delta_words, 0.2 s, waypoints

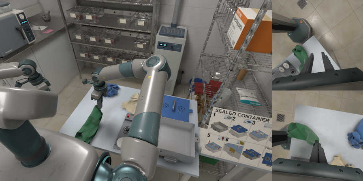R -223 757 671, -13 99 3, 25 1 97, 2. L -495 704 640, 17 98 -4, -69 15 71, 35. Base. Camera 912, 1 68 74, 100 -2 0

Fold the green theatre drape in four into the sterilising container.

R right 7 down 23 away 30 tipaway 0 open 1 L right 16 down 9 near 7 ccw 2 tipleft 1 B500500500
